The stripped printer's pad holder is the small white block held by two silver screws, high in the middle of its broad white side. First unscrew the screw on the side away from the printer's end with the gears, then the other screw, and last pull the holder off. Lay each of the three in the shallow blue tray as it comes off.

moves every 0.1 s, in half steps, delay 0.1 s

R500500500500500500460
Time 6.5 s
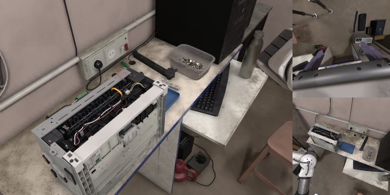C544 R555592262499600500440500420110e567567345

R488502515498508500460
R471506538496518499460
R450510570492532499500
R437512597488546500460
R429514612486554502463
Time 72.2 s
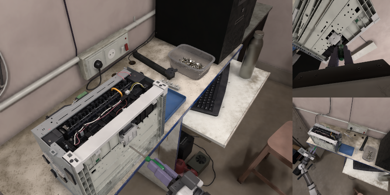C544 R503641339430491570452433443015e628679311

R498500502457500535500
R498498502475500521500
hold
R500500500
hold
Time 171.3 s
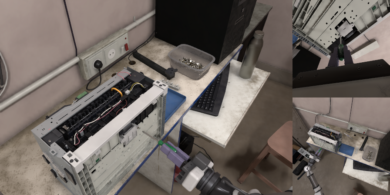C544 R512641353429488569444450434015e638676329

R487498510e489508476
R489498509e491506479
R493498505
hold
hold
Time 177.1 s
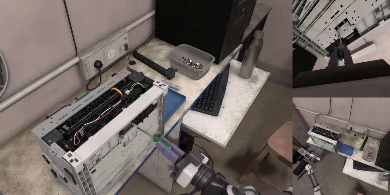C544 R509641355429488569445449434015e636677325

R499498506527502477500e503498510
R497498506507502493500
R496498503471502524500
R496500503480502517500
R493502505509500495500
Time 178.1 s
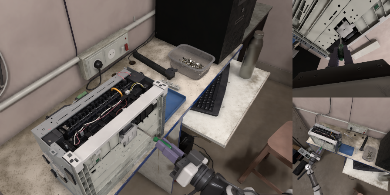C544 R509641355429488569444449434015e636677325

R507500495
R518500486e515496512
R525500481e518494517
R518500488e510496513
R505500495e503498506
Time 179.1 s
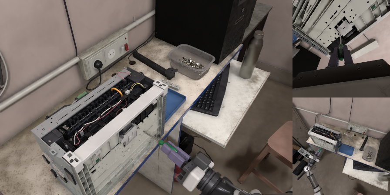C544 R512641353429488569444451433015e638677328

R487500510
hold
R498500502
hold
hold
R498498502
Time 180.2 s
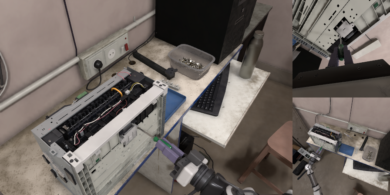C544 R509641355429488570446445436015e636677325

R498500502509500493500e502500502
R498502502477500519500
R500502502489500509500
R500500502518500486500
R497500504516500488500
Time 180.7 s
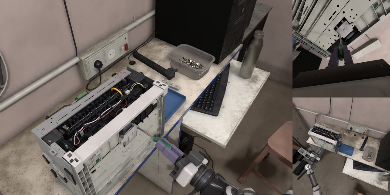C544 R509641355429488569444451433015e636677326

R496500503498500502500
R496500503491500507500
hold
hold
R497500504487498510500e498504486
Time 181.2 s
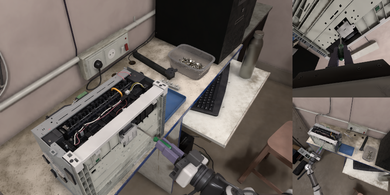C544 R509641355429488570443452433015e636677325

R500500502480498517500
R500500502507500495500
R498500500536500472500
R498500500509500493500
R498500500473500523500
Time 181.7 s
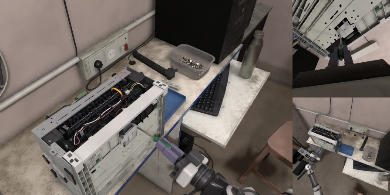C544 R509641355428487568441460430015e636677326

R498502500493500505500e500502488
R498502502527498477500
R500502502507498493500
R500502502473500521500
R500502502493500505500
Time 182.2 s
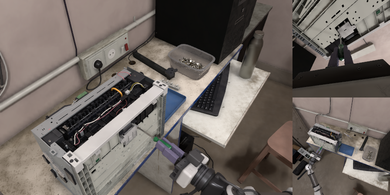C544 R509641355429488569443452433015e636677324

R500500502527500477500e508496519
R500498502507500493500
R500498500469500524500
R498498500478502517500
R498500500509500493500e499502496
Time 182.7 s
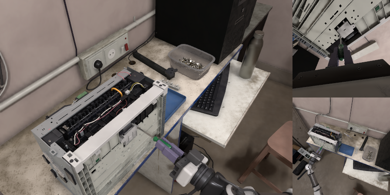C544 R509641355429489570447444437015e635678323

R498500502518500488500
hold
hold
R497498504536498469500
R497498506575498439500
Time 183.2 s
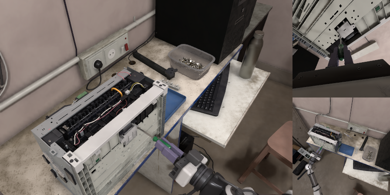C544 R509641355429488569442455432015e636677326

R499500506593498426500e519472585
R499500506597500424500
R499500506597500424500
R499498508595502424500
R499498508595502424500
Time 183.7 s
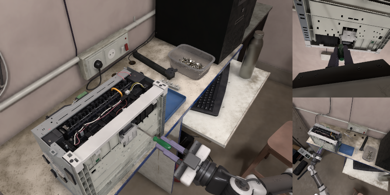C544 R509641355419489557447555435015e640667351

R499498510597502424500
R501498510597502424500
R500498512597502426500e455406595
R498498512597502426500e444398585
R498498512597502424500e434396572
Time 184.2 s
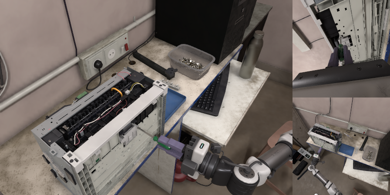C544 R509641354414502552507600506015e632644376

R498498512597502424500e426394559
R498498514597502426500e419392546
R498498514597504426500e413392533
R498498514597504424500e407392518
R498498516597504424500e406394506
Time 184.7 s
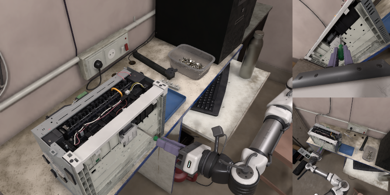C544 R509641353420514558558539571015e611617387

R498496516597504424500e406398492
R500496518597506424500e408398482
R500496518597506424500
R499496520597506426500
R499494520597508426500
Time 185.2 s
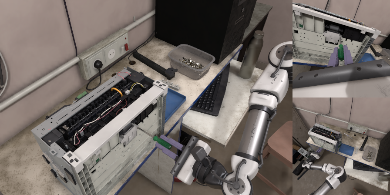C544 R509642353428512568547436561015e589592382

R499492522599508426500
R499490520594508432500
R502488516562508458500
R505490511
R509490507
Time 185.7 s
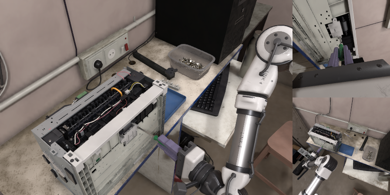C544 R509642354431503573499400503015e576579371

R512490502501506510500
R512492498469506534500
R513494496435506562500
R507500495415502576500
R503504496411498575500
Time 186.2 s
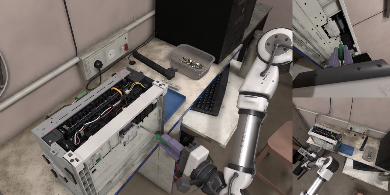C544 R511641353433506574528410533015e584588379

R501502496409498575500
R503500496409498577500
R503500496411500577500
R501502496411500575500
R501502496409500575500
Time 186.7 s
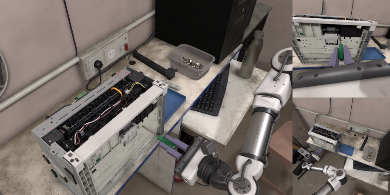C544 R511641353425514565565494576015e606612387

R503500494409498575500
R503500494411498575500
R503502494411500575500
R503502494409500577500
R503500496409500577500
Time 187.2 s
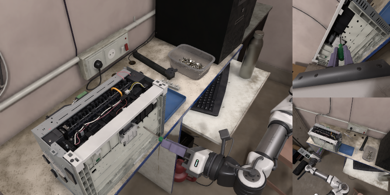C544 R512641352417508555535585540015e629639380

R503500496409500575500
R503502496409500575500e550584424
R503502494409500575500
R503500494409500575500
R503500496407500574500
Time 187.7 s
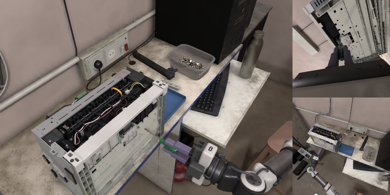C544 R513640352416493555468587463015e641661359

R503500496407500574500
R503500496409500575500
R503500496409502575500
R503500496409502575500
R503502496407500574500
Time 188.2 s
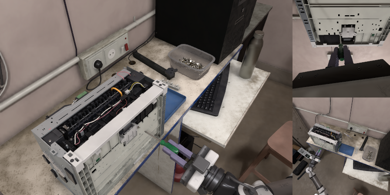C544 R514641351425486564435499424015e641674336

R503502496407500574500e485522431
R501500496407502574500
R498500500409502575500
R496500501409500575500e479510449
R496500501409500575500
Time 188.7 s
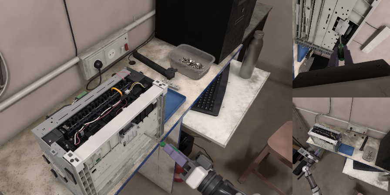C544 R514641351433493573469412464015e636678320

R496500499414502569500
R498500500446500545500
R500500502480500517500
hold
hold
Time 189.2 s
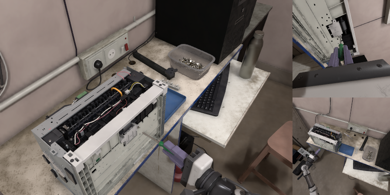C544 R513641351433502574510401511015e634679316

R501502506500504500500
R502502512498506500500
R503500510
R501500504500502498500
hold
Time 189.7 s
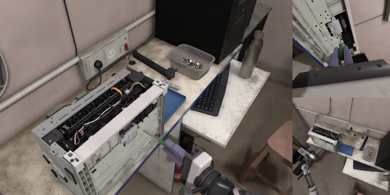C544 R514641353435503576510401511015e633679314

hold
R494500503502500500500
R487500508502500498500
R485500510
R489500511
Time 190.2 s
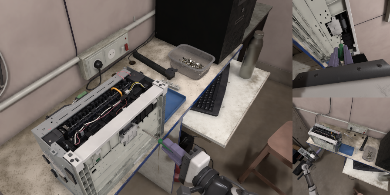C544 R512641354436503577508401510015e631679311

R493500505
hold
hold
R498500500
hold
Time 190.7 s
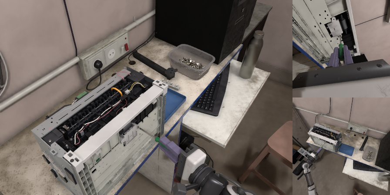C544 R511642355436503577508401510015e630679310

R498498500
hold
hold
hold
R498502502
R496502503500500502500
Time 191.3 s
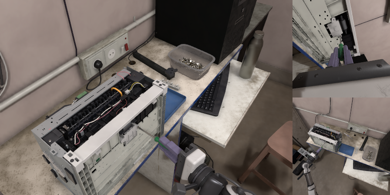C544 R511641355436503577508401510015e630679309

R496500503489500511500
R498500502482500514500
R500500500507500495500
R500500500532500474500
R500500500511500491500
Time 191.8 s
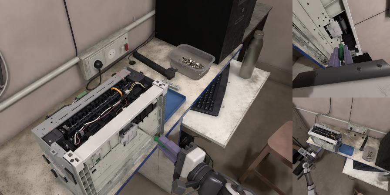C544 R510641356436502577508401510015e629679309

R498502500477500519500
R500500502489500511500
R500500502518500486500
R499500504516500486500
R497500504498500502500
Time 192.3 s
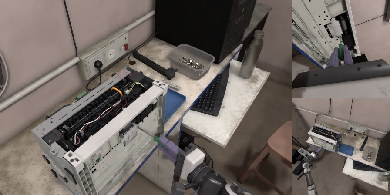C544 R510641356436501577506400506015e630679310

R496500503491500507500
hold
hold
hold
R498500502487500510500
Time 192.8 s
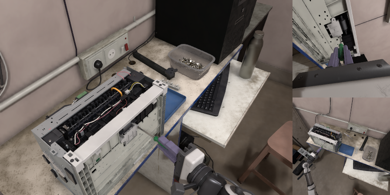C544 R510641356436502577508401510015e629679309

R500500502480500517500
R500500502507498495500e504500501
R500500502536498472500
R500502500509500493500
R498502498473500521500
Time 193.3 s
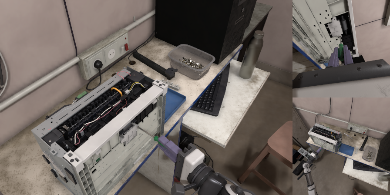C544 R510642356436501577506400507015e630679310

R498502500493500505500
R500500500527500477500
R500502502507500493500
R500500502473500523500
R500500502493500507500
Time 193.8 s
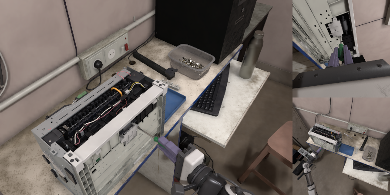C544 R510642356435503576512402514015e629679309

R502500502527500479500
R500500502507500493500
R500498500471500524500
R498498500480502517500
R496500501509500493500
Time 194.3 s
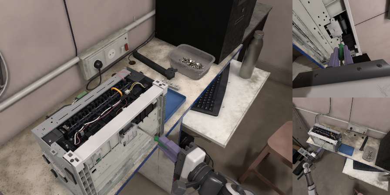C544 R510641356436504576514402517015e629679309

R496500501516500486500
hold
hold
hold
R496500501487498510500
R498500500480498517500
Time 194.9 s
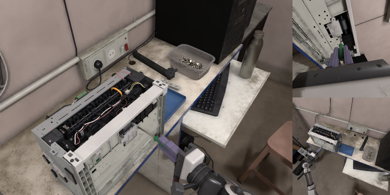C544 R510641356436503577509401511015e629679309

R498500498509498495500e502500498
R498502500536498472500
R500502502509500493500
R500504500473500523500
R500502500491500505500
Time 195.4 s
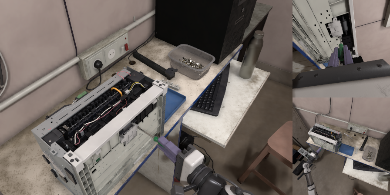C544 R510642356435502576509401510015e629679309

R502502502527500477500
R502500502509500493500
R500498502473500523500
R500496500491502507500
R500496500527500479500
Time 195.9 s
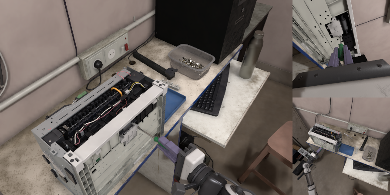C544 R510642356435504576513402516015e629679309

R498498500509500495500
R498498500471500524500
R496500499480500517500
R497502504509500493500
R497502504516500488500
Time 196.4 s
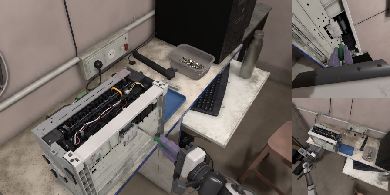C544 R510641356436503577513402515015e629679309

hold
R497502504502500498500
hold
hold
R502500500
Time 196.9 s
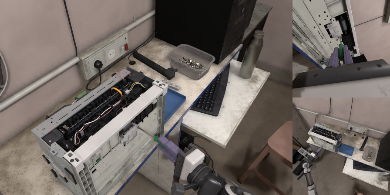C544 R510641356436502577509401509015e629679310

R509500495e506500503
R518500486e514500514
R524498483e519498525
R516500486
hold
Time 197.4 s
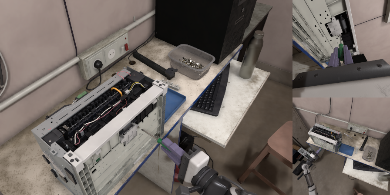C544 R514641353436502577509401509015e633679314

hold
hold
R493500507496500501500
R486500512494500503500
R484500512496500503500
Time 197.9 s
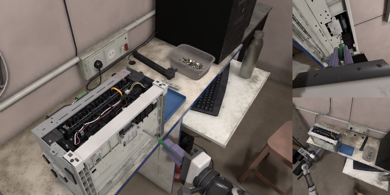C544 R512641354436503577510401512015e631679311

R487500510
hold
hold
hold
R496500501
R494500503498500502500
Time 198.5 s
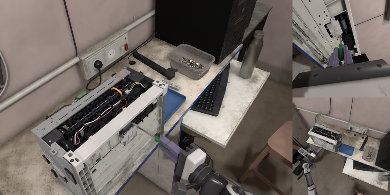C544 R511641355436503577511401512015e630679309

R496500503489500511500
R498500502482500514500
R498500502507500495500
R498500502531500476500
R498502502511500491500
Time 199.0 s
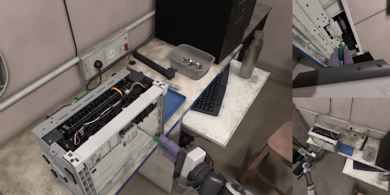C544 R510641356436503577511401513015e629679309

R498502502478498517500
R498502502489498509500
R499500504518500486500
R497500504516500486500
R496500503498500502500
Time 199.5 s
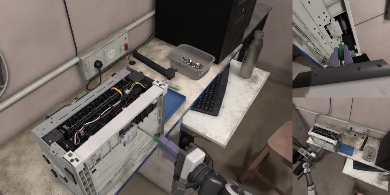C544 R510641356436502577508401509015e629679309

R496502503491500507500
hold
hold
R497500504487500510500
R499500504480500515500
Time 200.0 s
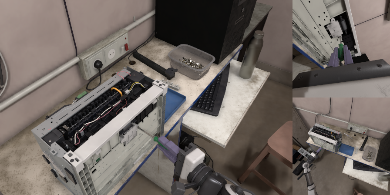C544 R510641356436503577511402513015e629679308

R499500504509500495500
R500502502536500472500
R498502502509500493500
R498502500473500521500
R498502502491500505500
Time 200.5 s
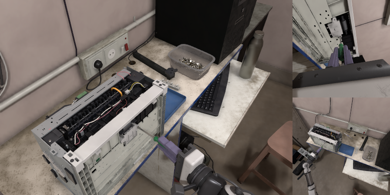C544 R510642356436503577511401513015e629679309

R500502502527500477500e506500503
R499502504509500495500
R499502504473500523500
R499500504491500505500
R499500504527500477500
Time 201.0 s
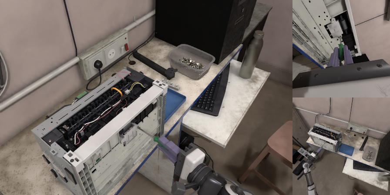C544 R510642356435504576515403518015e629679309

R499500504509500495500
R498500502471500524500
R496498501478502517500
R494498501507500495500
R496500503516500488500
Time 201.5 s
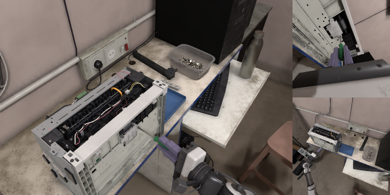C544 R510642356436504577515403518015e629679308

hold
R496500503
hold
R496500503500498502500
R496498501488498513500
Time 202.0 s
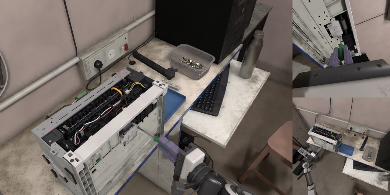C544 R510642356436503577510401513015e629679309

R496498499482498518500
R498498500509498495500
R498500500536498472500e505500505
R498500500511498493500
R498502500473500523500
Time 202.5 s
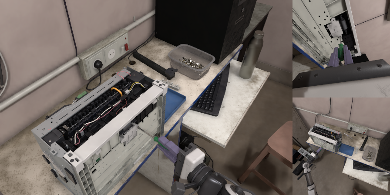C544 R510642356436501577505400506015e629679309

R498502502491500507500
R499500504527500479500
R499500504509500493500
R499500504473500521500
R499498504493500505500
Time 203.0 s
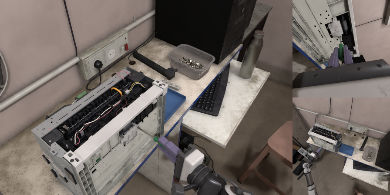C544 R510642356435503576511401513015e629679309

R499498504527500479500
R498498502509500495500
R498498502471500524500
R496498501480500517500
R496500503509500495500
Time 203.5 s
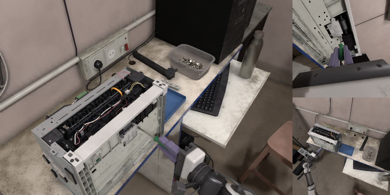C544 R510642356435505576516404521015e629679308

R496500503518500488500
hold
hold
R500500500
R507500495
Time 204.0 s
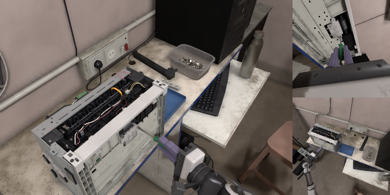C544 R510642356436503577510401513015e629679309

R518500486e517500520
R525498481
R518500488
hold
hold
